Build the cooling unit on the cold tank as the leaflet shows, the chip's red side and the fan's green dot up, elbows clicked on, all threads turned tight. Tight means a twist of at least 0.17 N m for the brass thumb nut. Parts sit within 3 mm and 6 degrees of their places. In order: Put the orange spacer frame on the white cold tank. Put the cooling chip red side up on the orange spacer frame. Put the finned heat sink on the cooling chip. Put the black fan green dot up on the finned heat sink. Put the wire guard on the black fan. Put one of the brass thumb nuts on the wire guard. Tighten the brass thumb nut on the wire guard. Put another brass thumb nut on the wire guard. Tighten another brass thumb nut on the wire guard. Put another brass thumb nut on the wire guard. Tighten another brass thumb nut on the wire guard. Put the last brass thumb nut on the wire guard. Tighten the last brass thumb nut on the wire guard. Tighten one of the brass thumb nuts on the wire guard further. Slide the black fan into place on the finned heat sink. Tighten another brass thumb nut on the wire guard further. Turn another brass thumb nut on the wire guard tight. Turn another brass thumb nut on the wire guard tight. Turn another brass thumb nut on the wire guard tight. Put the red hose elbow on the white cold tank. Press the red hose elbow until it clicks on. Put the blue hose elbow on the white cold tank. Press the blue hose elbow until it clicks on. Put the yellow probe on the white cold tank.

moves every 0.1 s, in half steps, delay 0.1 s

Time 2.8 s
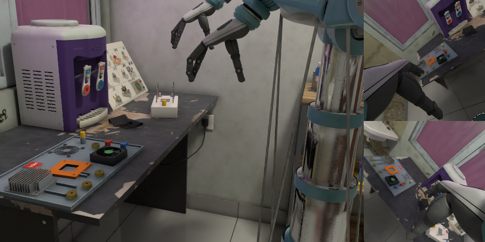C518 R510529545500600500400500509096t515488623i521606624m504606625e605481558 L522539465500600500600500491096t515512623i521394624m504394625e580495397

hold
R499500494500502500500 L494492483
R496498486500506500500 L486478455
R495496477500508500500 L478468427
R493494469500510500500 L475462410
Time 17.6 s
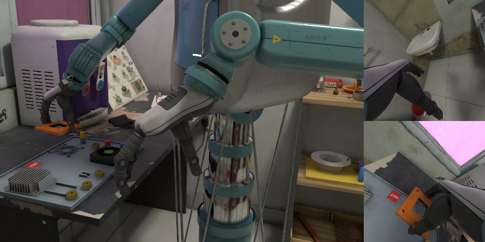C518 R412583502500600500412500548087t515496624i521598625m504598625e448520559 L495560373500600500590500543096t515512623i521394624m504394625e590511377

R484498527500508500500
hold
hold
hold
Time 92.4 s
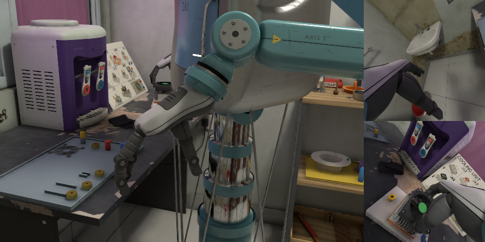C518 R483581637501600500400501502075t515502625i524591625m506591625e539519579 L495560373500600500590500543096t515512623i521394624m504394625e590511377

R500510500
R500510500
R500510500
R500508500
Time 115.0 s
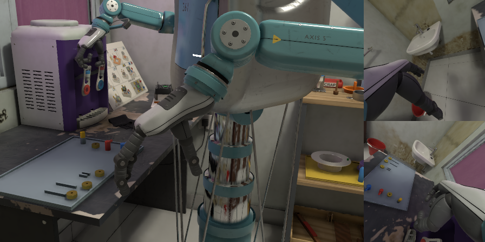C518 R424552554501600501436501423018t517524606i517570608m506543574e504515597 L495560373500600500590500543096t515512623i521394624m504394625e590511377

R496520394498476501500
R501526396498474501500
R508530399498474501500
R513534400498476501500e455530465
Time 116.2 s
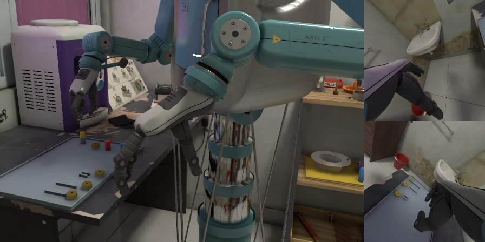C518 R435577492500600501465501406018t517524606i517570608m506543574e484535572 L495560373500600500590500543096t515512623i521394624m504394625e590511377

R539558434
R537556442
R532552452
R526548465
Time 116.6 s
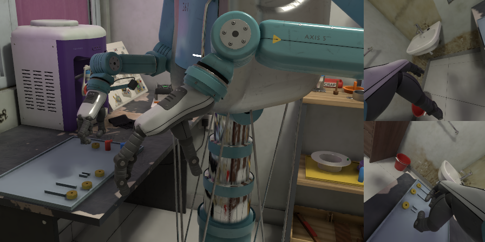C518 R443590478500600500465500406018t517524606i517570608m506543574e490541561 L495560373500600500590500543096t515512623i521394624m504394625e590511377

R519542477
R514536484
R507520493
hold
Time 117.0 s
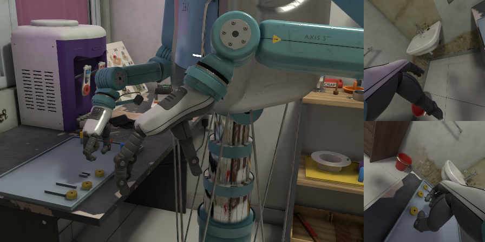C518 R447598473500600500465500406018t517524606i517570608m506543574e493543555 L495560373500600500590500543096t515512623i521394624m504394625e590511377

R500500500
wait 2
Rt501498504i500503506m500500504
Rt501489514i501514515m499505523
Rt502476517i501528516m499523542
Rt498468512i503531509m500555545
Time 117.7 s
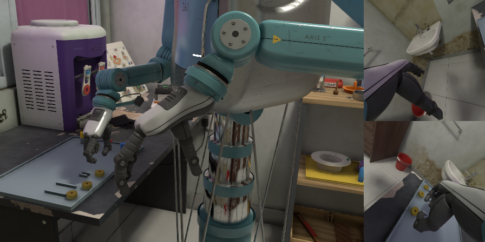C518 R447599473500600500465500406023t517521611i517575615m506543581e493543555 L495560373500600500590500543096t515512623i521394624m504394625e590511377

Rt498474504i505518503m501554529
Rm501539509
Rt499494499i504502500m501519500
hold
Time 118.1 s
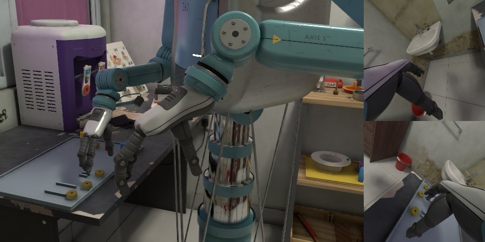C518 R447598473500600500465500406096t516489623i521604625m506598626e493543555 L495560373500600500590500543096t515512623i521394624m504394625e590511377

hold
R498504501t500507502i501496501m500496500
R498506501t500512501i500490501m500490500
R500508500t500511501i500488501m500488500
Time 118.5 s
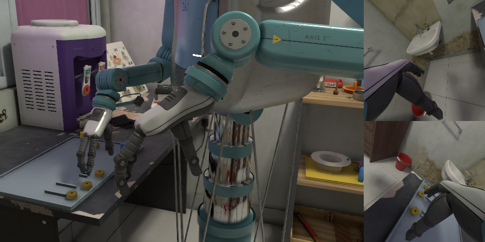C518 R447599473500600500465500406096t515488623i524605625m506605625e493543555 L495560373500600500590500543096t515512623i521394624m504394625e590511377

R499508498t499512500i500489500m500488500
R499508498t499511500i500489500m500488500
R500506500t500512500i500489500m500488500
R500506500t500512500i500489500m500488500
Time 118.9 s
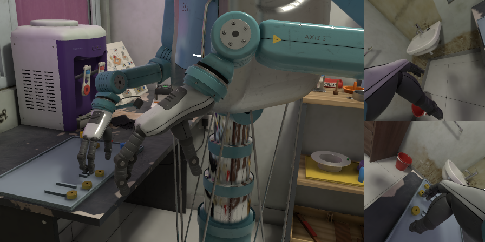C518 R447600473500600500465500406072t515503624i524590626m506590625e493543555 L495560373500600500590500543096t515512623i521394624m504394625e590511377

R500508500t500511500i500489500m500488500
R500508500t500510500i500489500m500488500
R498508501t500509500i500495500m500495500
R498506501t500502500i500494500m500495500
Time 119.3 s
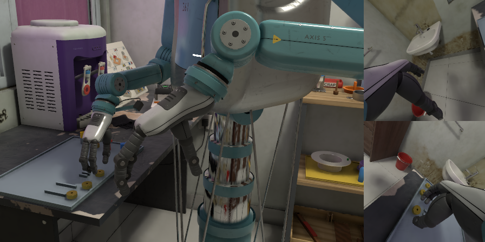C518 R447602473500600500465500406044t515517625i524576626m506575625e493543555 L495560373500600500590500543096t515512623i521394624m504394625e590511377

R500506500t500503500m500497500
R500506500t500499500i500498500m500499500
R500506500t500505499i500497499m500498499
R500506500t500502500i500499500m500499500
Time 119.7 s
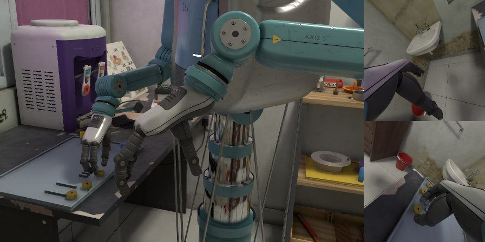C518 R446603473500600500465500406035t515521625i524571626m506571625e493543554 L495560373500600500590500543096t515512623i521394624m504394625e590511377

R500506500t500502500i500498500
R500506500t500505499i500497499m500497499
R500506500t500501500i501500500m501500500
R500506500i500501500
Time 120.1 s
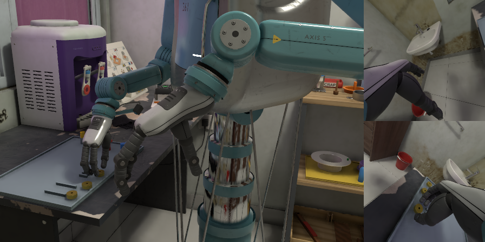C518 R446605473500600500465500406030t515524624i523569625m506569625e493543554 L495560373500600500590500543096t515512623i521394624m504394625e590511377

R500506500m500501501
R500504500
R500504500
hold
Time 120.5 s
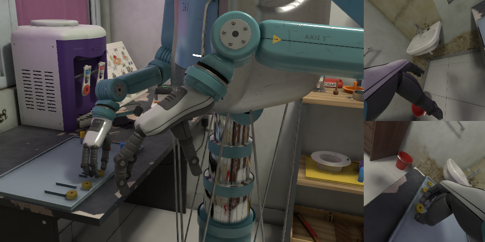C518 R446606473500600500465500406030t515524624i524569625m506570625e493543554 L495560373500600500590500543096t515512623i521394624m504394625e590511377

R499502498
R499504498
R500504500
hold
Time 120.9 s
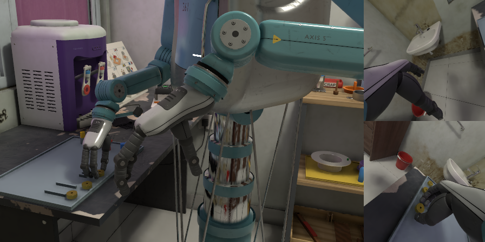C518 R446607473500600500465500406030t515524624i523569625m506570625e493544554 L495560373500600500590500543096t515512623i521394624m504394625e590511377

R501504502
hold
R500502500
hold
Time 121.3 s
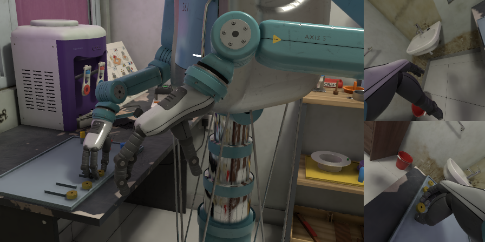C518 R446607473500600500465500406030t515524624i523569625m506569625e493544554 L495560373500600500590500543096t515512623i521394624m504394625e590511377

hold
Rt500505500i500495500m500495500
hold
Rt500505500i500495500m500495500
Rt500504500i500495500m500495500
Rt500499500i501500500m500495500
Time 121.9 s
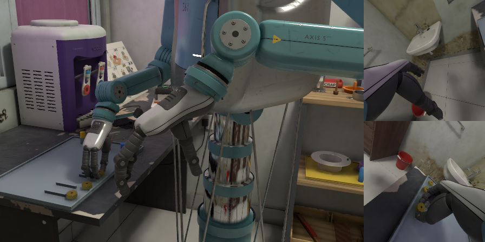C518 R446607473500600500465500406022t515528624i524565625m506565625e493544554 L495560373500600500590500543096t515512623i521394624m504394625e590511377

R500500500t500499500m500495500
Ri500501500m500494500
Rt501506499i499497499m500499499
Rt501509498i499494499m500498498
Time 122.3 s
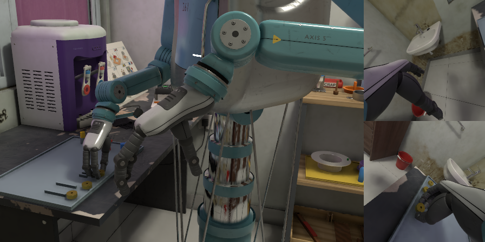C518 R446607473500600500465500406020t515527625i524565625m506560626e493544554 L495560373500600500590500543096t515512623i521394624m504394625e590511377

Rt500506499i499496500m500501499
Rt500505499i500496499m500499499
Rt501506499i499495499
Rm500498499
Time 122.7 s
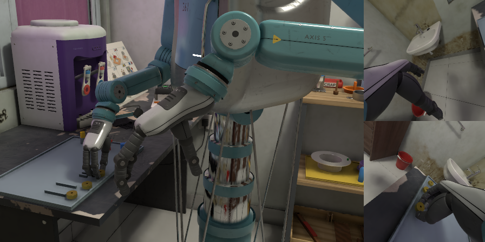C518 R446607473500600500465500406017t515530624i524564626m506559625e493544554 L495560373500600500590500543096t515512623i521394624m504394625e590511377

Rt501508498m500497499
Ri499494498
R500496500
R500488500t501508498e504500500
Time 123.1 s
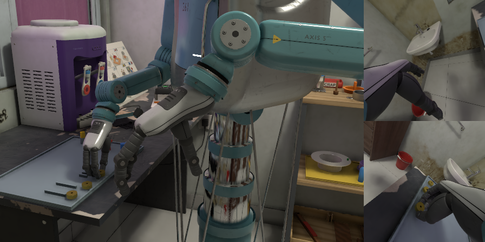C518 R446607473500600500465500406016t515530624i524564626m506558624e493544554 L495560373500600500590500543096t515512623i521394624m504394625e590511377

R498476501500498500500e504500502
R498464501
R495450508500496500500t502509498
R488436519500492500500
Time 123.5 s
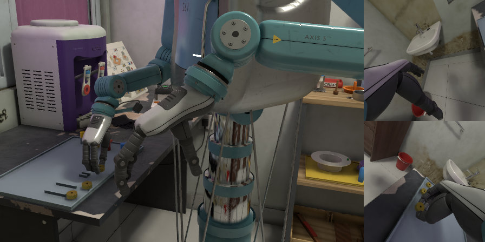C518 R446602473500600500466500406016t515530624i524563625m506558624e493543554 L495560373500600500590500543096t515512623i521394624m504394625e590511377

R482424535500490500500i499493499
R473418552500488500500t501510497i499493498
R470418566501486497500i499492498
R471424574501486497500
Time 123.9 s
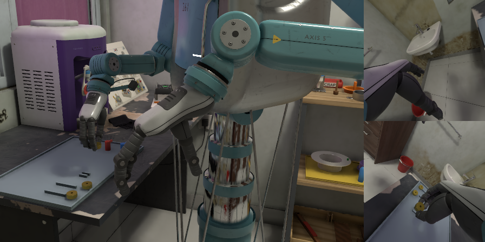C518 R442587480499600500473500404016t515530624i524564626m506558624e487540563 L495560373500600500590500543096t515512623i521394624m504394625e590511377

R473430582500486500500
R476436590500486500500t502510498e479446576
R479444595500488500500
R483450598500488500500
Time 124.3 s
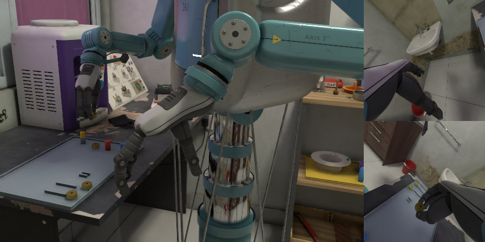C518 R437571498500600500483500401015t514530624i524563626m506558624e480530579 L495560373500600500590500543096t515512623i521394624m504394625e590511377

R489454601502486499500
R493458603501486497500e518430567
R499464604499486498500e534440554
R503470608500488500500e545452543
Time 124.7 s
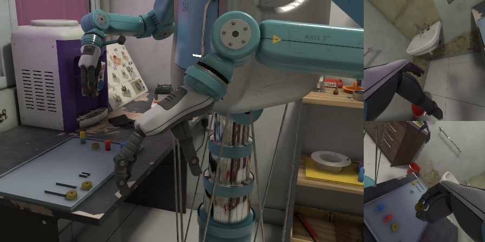C518 R434561519500600500493500400015t514530624i524563626m506558624e481514595 L495560373500600500590500543096t515512623i521394624m504394625e590511377

R509476610502488499500e551464532
R512482610502486499500e553478521
R517488612502486499500
R522492611502488499500t503510497m500499500
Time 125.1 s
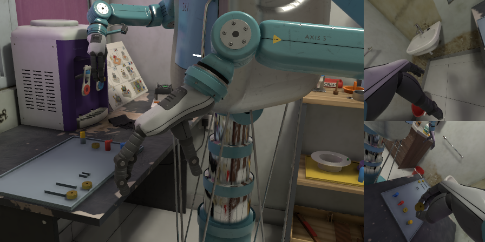C518 R435555542500600499503499400015t514530624i524563626m506558624e492506603 L495560373500600500590500543096t515512623i521394624m504394625e590511377

R528496610502488499500
R533502611502488499500
R535506610502488499500
R540510610502488496500
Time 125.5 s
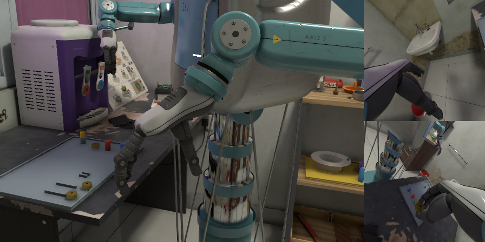C518 R440553566499600499513499401016t515531624i524564626m506559625e503504604 L495560373500600500590500543096t515512623i521394624m504394625e590511377

R543514607502486496500
R546518605502486499500
R550522603502488499500
R555526600503488498500
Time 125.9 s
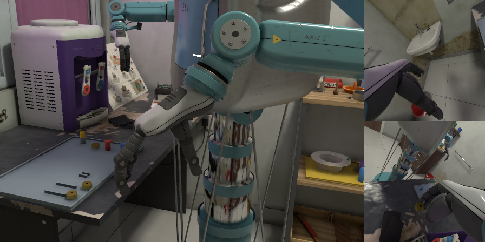C518 R448555588499600499523500403015t515531624i524564626m506559625e508502605 L495560373500600500590500543096t515512623i521394624m504394625e590511377

R558530598502488496500e513482506
R559534595501488497500
R557536589502488499500i498491497
R557538580502488499500
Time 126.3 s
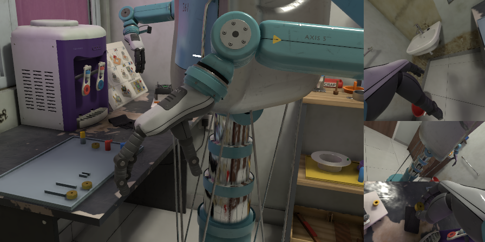C518 R459561609499600499532499405015t515531624i524564626m506559625e511498606 L495560373500600500590500543096t515512623i521394624m504394625e590512377

R554540568502490496500
R547540558502492496500
R536538543502492499500
R527536528502494499500
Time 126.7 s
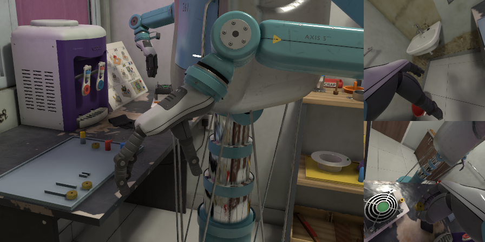C518 R470568624500600499539500408016t515530624i524563626m506559625e509498607 L495560373500600500590500543096t515512623i521394624m504394625e590512377

R517528516
R507514507502498499500
hold
hold
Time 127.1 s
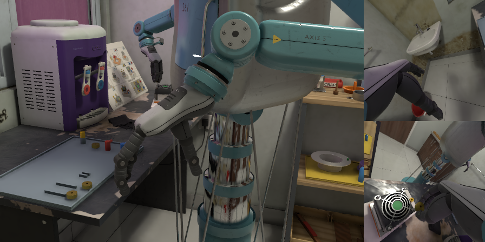C518 R473574628500600500542500409016t515530624i524563626m506559625e506500606 L495560373500600500590500543096t515512623i521394624m504394625e590512377

hold
hold
R499500498
R498502497
R498506497
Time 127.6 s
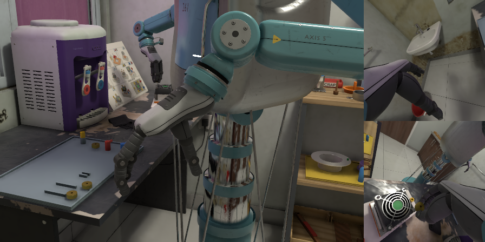C518 R473574628500600500542500409016t515530624i524563626m506559625e507500606 L495560373500600500590500543096t515512623i521394624m504394625e590512377

R501510497
R502510499
R500510500
R498510501
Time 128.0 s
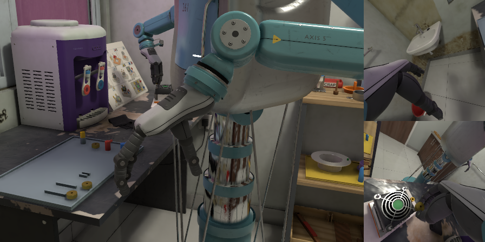C518 R473576628500600500542500409016t515530624i524563626m506559625e506500606 L495560373500600500590500543096t515512623i521394624m504394625e590512377

R500510500
R500510500
R500500500
hold
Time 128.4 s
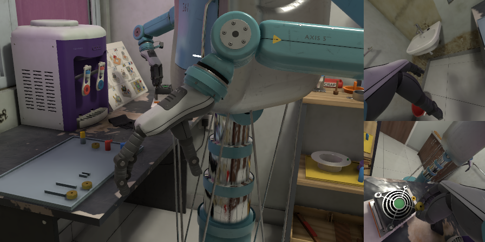C518 R473578628500600500542500409016t515530624i524564626m506559625e505502605 L495560373500600500590500543096t515512623i521394624m504394625e590512377

hold
hold
hold
Rt501510498
hold
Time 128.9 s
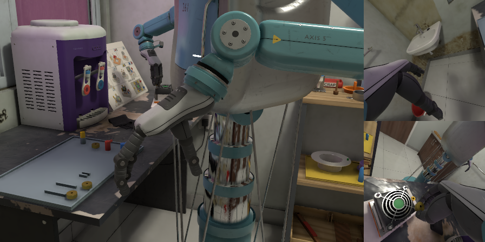C518 R473577628500600500542500409016t515530624i524564626m506559625e505501606 L495560373500600500590500543096t515512623i521394624m504394625e590512377

R500498500
R500494500
R500494500
R500494500
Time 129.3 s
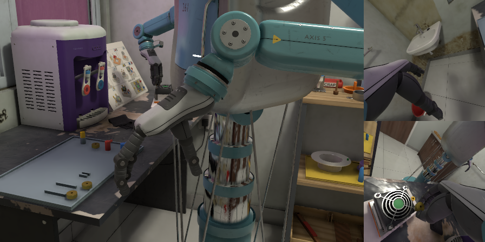C518 R473577628500600500542500409016t515530624i524563626m506559625e506501606 L495560373500600500590500543096t515512623i521394624m504394625e590512377

hold
hold
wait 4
R500502500
R500504500
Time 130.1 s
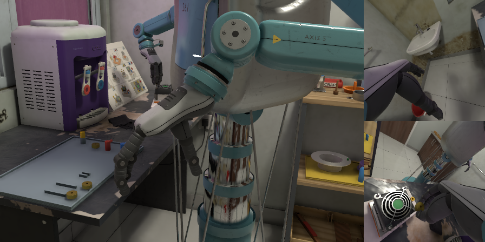C518 R473576628500600500542500409016t515530625i524563626m506559625e506501606 L495560373500600500590500543096t515512623i521394624m504394625e590512377

R500508500
R500510500
R502510499
R500508500
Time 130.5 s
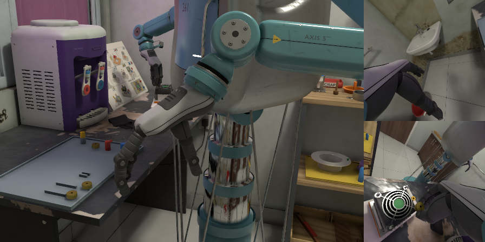C518 R473578628500600500542500409016t515530625i524563626m506559625e505501606 L495560373500600500590500543096t515512623i521394624m504394625e590512377

R500508500
hold
R500502500
hold
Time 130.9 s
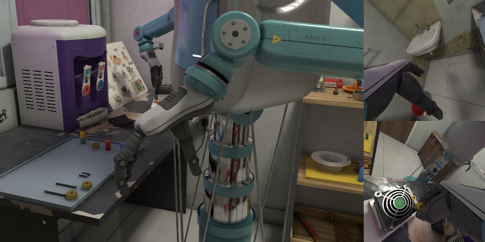C518 R473579628500600500542500409016t515530625i524563626m506559625e505502605 L495560373500600500590500543096t515512623i521394624m504394625e590512377

hold
R500500500500514500500
R499500503500530500500
R499502503500552500500
R498502501500572500500
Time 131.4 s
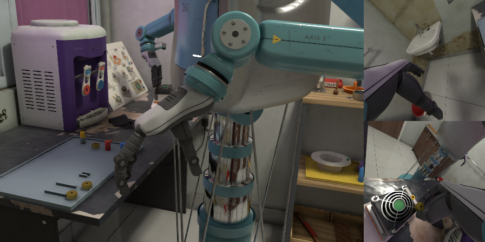C518 R473579628500600500528500404015t514531624i524564626m506559625e505503605 L495560373500600500590500543096t515512623i521394624m504394625e590512377

R500502500500592500500
R500502500501604502500
R500502500501610502500t504511497
R500502500498612501500e593522452
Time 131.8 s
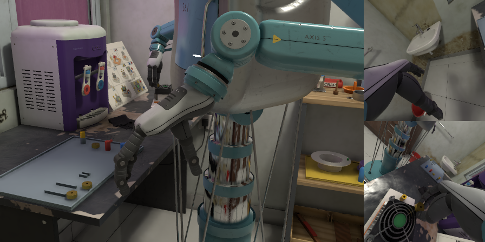C518 R473579628500600501460501408016t513530625i524562625m506558625e516507601 L495560373500600500590500543096t515512623i521394624m504394625e590512377

R500502500498612501500
R500502500500612500500
R501502497501612502500
R501502497501612502500
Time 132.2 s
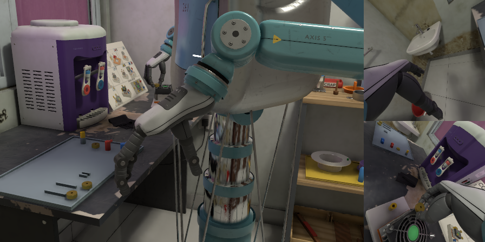C518 R473579629501600500405501468016t513529625i524562625m506558625e535511590 L495560373500600500590500543096t515512623i521394624m504394625e590512377

R500502496501606502500e550526425
R498502497501600502500e528540424
R497502495499600503500
R495502496501602502500t506512497i499494498
